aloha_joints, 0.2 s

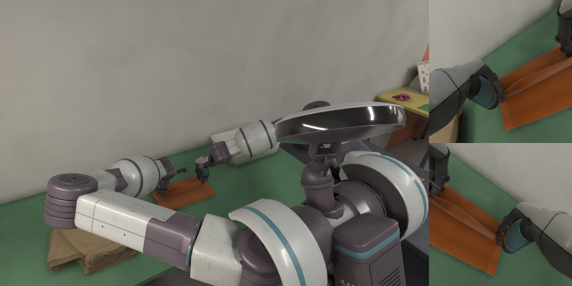R joints 118 33 -112 102 47 -61 87, 781 -51 56, 0 0 -100, 100 1 0, 1, tips 23 50 151, 30 72 154, 6 72 154. L joints 122 44 -118 104 48 -53 81, 786 169 57, -1 0 -100, -100 0 1, 1, tips 22 -52 151, 29 -74 155, 5 -73 153. Torso joints 442. Base. Camera -187 492 962, 72 -45 -53, -51 -86 3
[2.136, 0.765, -2.056, 1.814, 0.840, -0.922, 1.414, 0.01, 0.022, -0.052, 0.151, 0.029, -0.074, 0.155, 0.005, -0.073, 0.153, 2.068, 0.577, -1.962, 1.786, 0.815, -1.058, 1.513, 0.01, 0.023, 0.050, 0.151, 0.030, 0.072, 0.154, 0.006, 0.072, 0.154, 0.442, 0.000, 0.000, 0.000]

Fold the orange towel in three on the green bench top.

[2.137, 0.767, -2.055, 1.818, 0.838, -0.924, 1.415, 0.00, 0.025, -0.076, 0.140, 0.029, -0.053, 0.146, 0.006, -0.064, 0.149, 2.067, 0.579, -1.963, 1.790, 0.812, -1.060, 1.515, 0.00, 0.025, 0.074, 0.141, 0.029, 0.054, 0.147, 0.007, 0.063, 0.149, 0.442, 0.000, 0.000, 0.000]
